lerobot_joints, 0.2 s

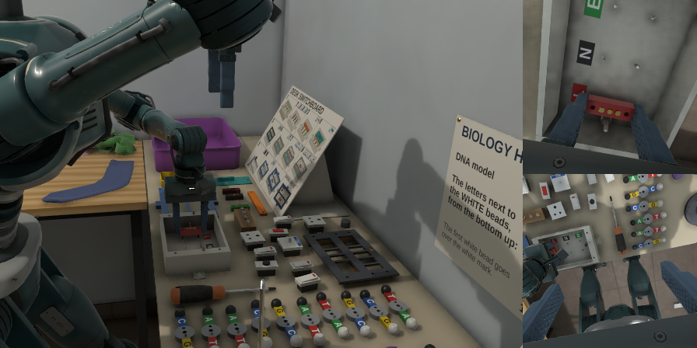R joints 120 25 -86 106 -59 98 -96, 349 -50 389, 0 0 -100, 0 -100 0, 110. L joints 43 47 -71 124 -125 92 -19, 319 162 32, 0 -1 -100, -100 0 0, 49. Torso joints 404. Base. Camera 203 -884 562, 24 90 -35, 97 -25 4
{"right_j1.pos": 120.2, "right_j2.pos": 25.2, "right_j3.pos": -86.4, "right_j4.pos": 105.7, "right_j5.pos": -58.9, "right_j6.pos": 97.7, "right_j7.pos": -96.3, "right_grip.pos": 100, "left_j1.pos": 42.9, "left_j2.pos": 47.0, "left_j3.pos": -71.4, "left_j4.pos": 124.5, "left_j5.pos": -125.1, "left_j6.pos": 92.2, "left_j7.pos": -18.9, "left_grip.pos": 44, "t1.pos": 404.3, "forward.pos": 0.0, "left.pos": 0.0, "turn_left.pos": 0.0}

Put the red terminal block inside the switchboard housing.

{"right_j1.pos": 120.3, "right_j2.pos": 25.1, "right_j3.pos": -86.4, "right_j4.pos": 105.7, "right_j5.pos": -58.9, "right_j6.pos": 97.7, "right_j7.pos": -96.3, "right_grip.pos": 100, "left_j1.pos": 42.6, "left_j2.pos": 47.5, "left_j3.pos": -71.2, "left_j4.pos": 124.6, "left_j5.pos": -125.2, "left_j6.pos": 91.2, "left_j7.pos": -19.2, "left_grip.pos": 33, "t1.pos": 404.3, "forward.pos": 0.0, "left.pos": 0.0, "turn_left.pos": 0.0}
